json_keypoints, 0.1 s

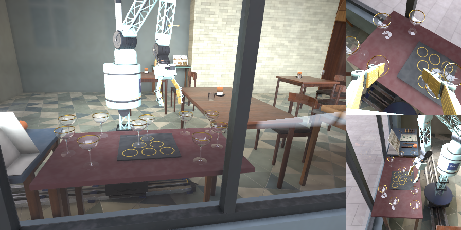R 315 -504 992, 15 -36 -92, -91 -42 2, 130. Base. Camera 90 -1791 1340, 17 93 -31, 98 -17 3
{"arm": {"points": [297.5, -461.4, 1102.1, 383.6, -472.6, 990.4, 247.4, -535.8, 992.6]}, "base": [0.0, 0.0, 0.000]}

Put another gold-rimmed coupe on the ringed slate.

{"arm": {"points": [338.9, -441.9, 1106.5, 427.7, -441.7, 996.3, 301.2, -522.6, 996.5]}, "base": [-0.1, 0.0, 0.000]}
